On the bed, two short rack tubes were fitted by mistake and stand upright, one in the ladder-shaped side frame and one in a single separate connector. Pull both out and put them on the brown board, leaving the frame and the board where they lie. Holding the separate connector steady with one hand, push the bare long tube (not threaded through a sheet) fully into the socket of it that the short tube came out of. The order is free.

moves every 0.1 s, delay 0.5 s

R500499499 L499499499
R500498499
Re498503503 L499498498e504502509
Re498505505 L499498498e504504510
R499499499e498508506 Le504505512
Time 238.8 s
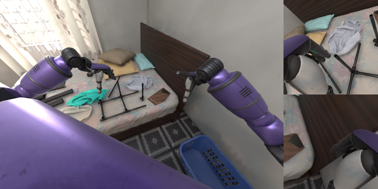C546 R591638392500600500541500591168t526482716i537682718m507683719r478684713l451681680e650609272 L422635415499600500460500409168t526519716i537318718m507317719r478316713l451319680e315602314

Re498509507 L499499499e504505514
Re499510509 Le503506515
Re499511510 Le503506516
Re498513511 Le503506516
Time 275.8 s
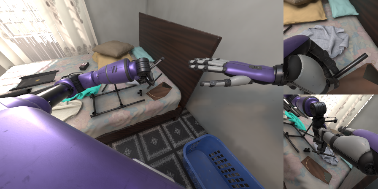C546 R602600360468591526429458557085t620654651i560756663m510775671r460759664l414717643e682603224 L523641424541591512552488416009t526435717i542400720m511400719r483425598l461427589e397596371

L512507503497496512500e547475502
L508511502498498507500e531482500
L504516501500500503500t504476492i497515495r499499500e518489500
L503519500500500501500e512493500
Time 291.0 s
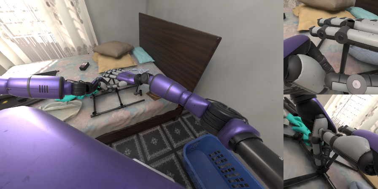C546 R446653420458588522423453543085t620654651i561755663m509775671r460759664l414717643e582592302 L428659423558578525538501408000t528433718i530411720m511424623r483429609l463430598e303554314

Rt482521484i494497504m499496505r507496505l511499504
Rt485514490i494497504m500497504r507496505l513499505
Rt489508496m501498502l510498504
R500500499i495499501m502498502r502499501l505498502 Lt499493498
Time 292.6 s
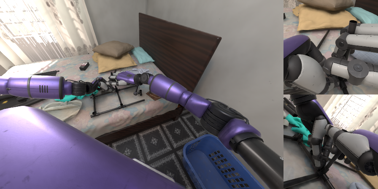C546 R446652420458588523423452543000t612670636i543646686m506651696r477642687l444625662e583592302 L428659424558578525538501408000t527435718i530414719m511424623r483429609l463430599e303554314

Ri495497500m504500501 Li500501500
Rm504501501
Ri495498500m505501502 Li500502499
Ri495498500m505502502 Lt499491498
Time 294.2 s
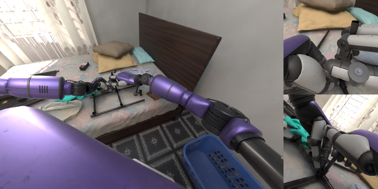C546 R445651420456586524424450542000t613668639i541637683m507643694r477637685l444620659e584591303 L428659423558577525538502408000t528434719i530412719m511424623r483429609l463430599e302554314

R496477499503500505500i491505500m510511500
R495476498i491506499
R495475498m510511500
R495476498i490507499
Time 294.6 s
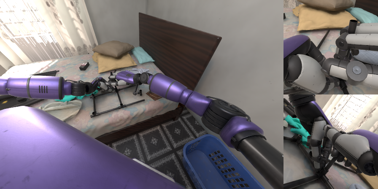C546 R445651420458588523423452543000t613668639i541638684m507643695r477637685l444620659e583588304 L427659423558577525538501408000t528434719i530412719m511424623r483429609l463430599e302554313

Rm511511500
Rm511510500
Rm512502499
R500503499i490498499
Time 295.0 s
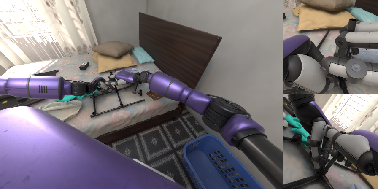C546 R445649419459588522423453543000t613668639i541638684m507645695r477637685l444620659e583586304 L427659423558577525538501408000t528434719i530412719m511424623r483429609l463430599e302554313

Ri490497499m512498499
Ri490496499m512496499
Ri490495500m512495499
Ri489494500m511493499
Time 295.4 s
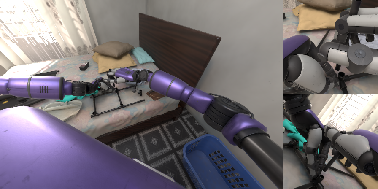C546 R444643420456586525425449542000t612668639i541647684m507656695r477637685l444620659e585587305 L428660424558577525538502408000t528434719i530412719m511424623r483429609l463430599e303555315

Rm511493499
Ri490495500m511493499
Rm512494499
Ri489497499
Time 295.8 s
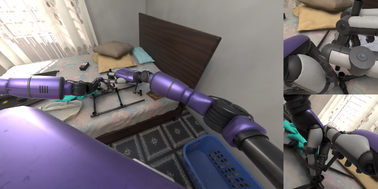C546 R444644420454585525425448541000t612668639i541645683m507655694r477637685l444620659e585588304 L428659424558577525538502408000t528434719i530412719m511424623r483429609l463430599e303555314

Rm512495498
hold
R500498500i489500500 L499517496
R500491499 L500508497
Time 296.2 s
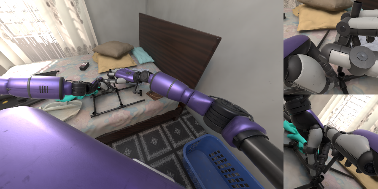C546 R444644420454585525425448541000t612668639i541640684m507649695r477637685l444620659e585588304 L428659424558577525538502408000t528434719i530412719m511424623r483429609l463430599e303554314

R501481498e501493502 L500496499
R503473498m513496498e503487503 L499487499
R504469497i489501500 L497479498
R503469496i488501500 L488474494i501505498
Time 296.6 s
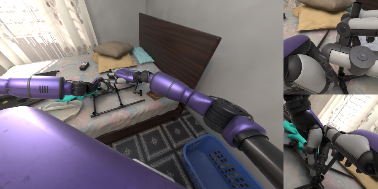C546 R444644420454585525425448541000t612668639i541639683m507647695r477637685l444620659e585588304 L428659424558577525538502408000t528434719i530412719m511424623r483429609l463430599e303554314

R502471496 L479476491t500491498i501506498m500500499r500500499l500500499
R502476498i488501500 L478481491500500500500t500490497i501507497e492501479
R502481498 L484487493i502508497m500500498r500500498l500500498e495504486
R502490498i488502500 L491494496t501490497i502509497r500499498
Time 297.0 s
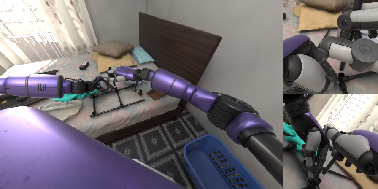C546 R445635419454585525426447541000t612668639i541639683m507647695r477637685l444620659e590580305 L428655423557578524539500408000t527432718i529410720m511424623r483429609l463430599e301554311

Lt501489496i502511496m500499498r500499498l501499498
Ri487502500 Lt500496498i500505498m500500495r500499495l501499496
Lt500498499i500502499m500500495l501499496
Rm513494498 L500499499t500498499m500500498r499499498l500499498
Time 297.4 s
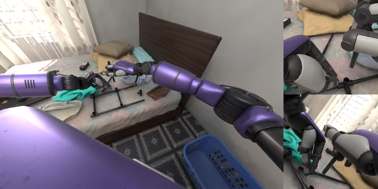C546 R446624418454585525425448541000t612668639i541640683m507648694r477637685l444620659e593572307 L420646420557579524539500408000t526430718i529409720m511424622r483429608l462430598e296554299

Lr499499501l500500501
Lm500500502r500500502
Lm500500502l501501502
Lr500500501
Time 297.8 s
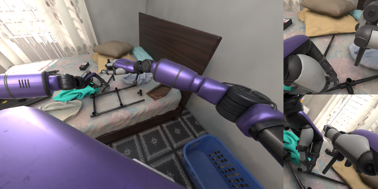C546 R446622418454585525425448541000t612668639i541640683m507648694r477637685l444620659e593572306 L419645419557579524539500408000t526431717i529409719m511423618r483428604l462429594e296554297

Rm513493498 Lt500498499r500500501
hold
hold
Lt500501500i500497501m500500502
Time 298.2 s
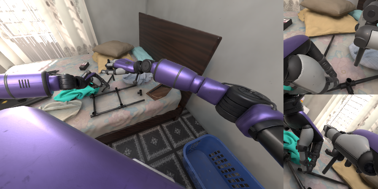C546 R446622418454585525425448541000t612668639i541640683m507648694r477637685l444620659e593572306 L419645419557579524539500408000t526431717i529408720m511423618r483428605l462429595e296554297

Lt499519504i500485504m499502520r500500501
Lt500538506i502445506m497484563r500501503l501500502
Lt500569502i505423500m498437590r500502505l500500503
Rm513493497 Lt501567495i508434494m501398572r500503506l501503505
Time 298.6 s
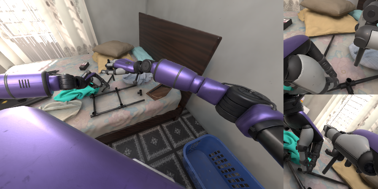C546 R446622418454585525425448541000t612668639i541640683m507648694r477637685l444620659e593572306 L419645419557579524539500408000t526431717i529409719m511423618r483428606l462430596e296554297

Li510466494m503414532r500502505l501503505
Rm513492497 Lt500520495i508484496r499500504l501501504
Lt500506498i504493498m501486499
Ri487502500 Lr500499502l500499502
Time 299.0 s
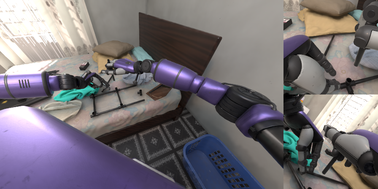C546 R446623418454585525425448541000t612668639i541640683m507648694r477637685l444620659e593572306 L419645419557579524539500408040t526460723i530369726m509419667r483429608l462430597e296554297

Lm500498500r500499501
Ri487503501
hold
Rm513492498
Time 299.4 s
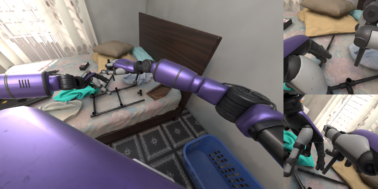C546 R446623418454585525425448541000t612668639i541640683m507648694r477637685l444620659e593572306 L419645419557579524539500408168t526518716i541319719m511320720r483431614l463432603e296554297

Ri487503500
hold
hold
hold
hold
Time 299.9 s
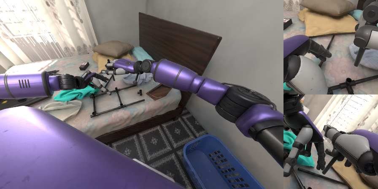C546 R446623418454585525425448541000t612668639i541640684m507647694r477637685l444620659e593572306 L419645419557579524539500408168t526519716i541318718m511317719r483430616l462432604e296554297

hold
hold
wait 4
Ri487503499
hold
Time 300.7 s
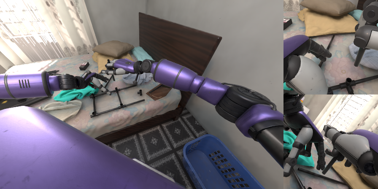C546 R446623418454585525425448541000t612668639i541640684m507647694r477637685l444620659e593572306 L419645419557579524539500408168t526519716i541318718m511317719r483430616l462432604e296554297

hold
Ri487504500
hold
hold
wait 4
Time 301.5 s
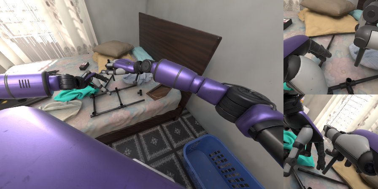C546 R446623418454585525425448541000t612668639i541640683m507647694r477637685l444620659e593572306 L419645419557579524539500408168t526519716i541318718m511317719r483430616l462432604e296554297

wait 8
Ri487505500
Rm513491497
hold
hold
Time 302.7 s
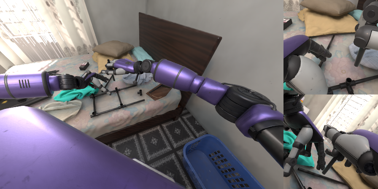C546 R446623418454585525425448541000t612668639i541640684m507647694r477637685l444620659e593572306 L419645419557579524539500408168t526519716i541318718m511317719r483430616l462432604e296554297

hold
hold
hold
hold
hold
Rm513491498
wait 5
Le504495515
hold
hold
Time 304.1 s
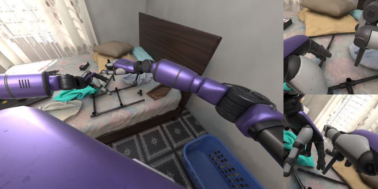C546 R446623418454585525425448541000t612668639i541640684m507647694r477637685l444620659e593572306 L419645419557579524539500408168t526519716i541318718m511317719r483430616l462432604e296554297

Re495511499 Le505496515
hold
Le504496515
hold
Re493511499 Le505496514
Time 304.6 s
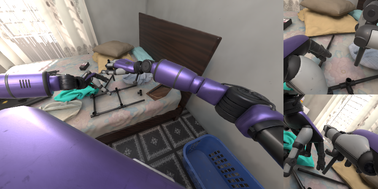C546 R446623418454585525425448541000t612668639i541640684m507647694r477637685l444620659e593573306 L419646419557579524539500408168t526519716i541318718m511317719r483430616l462432604e296553298

R500500498
hold
Re494511499 Le505498514
hold
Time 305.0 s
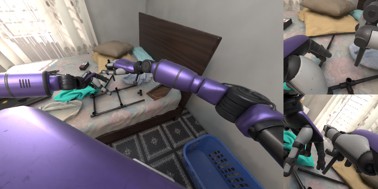C546 R446623418454585525425448541000t612668639i541640684m507647694r477637685l444620659e593573306 L419646419557579524539500408168t526519716i541318718m511317719r483430616l462432604e296551299

hold
Re494513499 Le505499513
hold
hold
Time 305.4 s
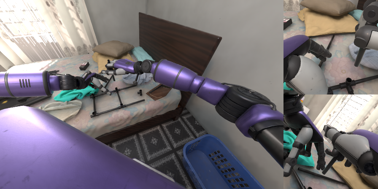C546 R446623418454585525425448541000t612668639i541640684m507647694r477637685l444620659e593572306 L419645419557578524539500408168t526519716i541318718m511317719r483430616l462432604e296549300

Le506500512
hold
hold
Le505501512
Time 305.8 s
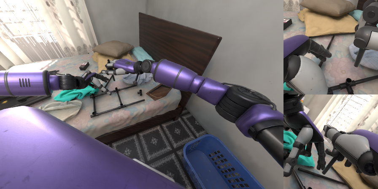C546 R446623418454585525425448541000t612668639i541640684m507647694r477637685l444620659e593572306 L419645419557579524538500408168t526519716i541318718m511317719r483430616l462432604e297546300

hold
L499500499
Le505502512
hold
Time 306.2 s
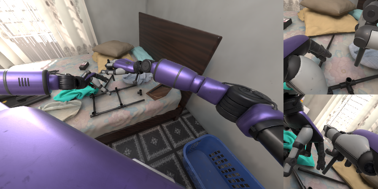C546 R446622418454585525425448541000t612668639i541640684m507647694r477637685l444620659e593572306 L419645419557579524539500408168t526519716i541318718m511317719r483430616l462432604e297544301

hold
Le506505512
hold
Ri486505500 Le504501511
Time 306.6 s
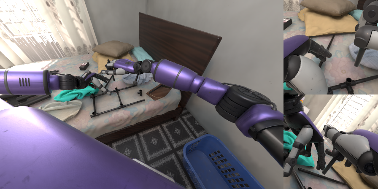C546 R446623418454585525425448541000t612668639i541640684m507647694r477637685l444620659e593572306 L419646419557579524539500408168t526519716i541318718m511317719r483430616l462432604e298543302

hold
hold
Le504505511
hold
